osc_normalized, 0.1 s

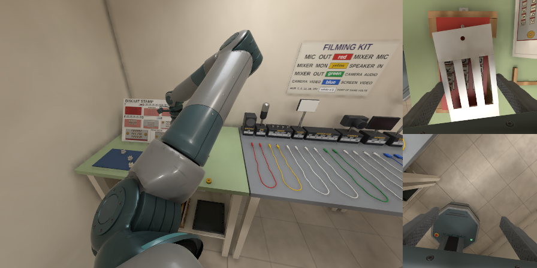R 513 -96 258, 0 0 -100, 0 -100 0, 128. L 307 675 99, 1 0 -100, 50 86 0, 107. Base. Head 60 31. Camera 100 79 533, 43 74 -51, 86 -50 0

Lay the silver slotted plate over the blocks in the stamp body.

[0.000, 0.000, 0.000, 0.000, 0.000, 0.000, -1.00, -0.019, 0.002, -0.026, 0.006, -0.004, -0.027, -0.52, 0.000, 0.000, 0.000, 0.000, 0.000]
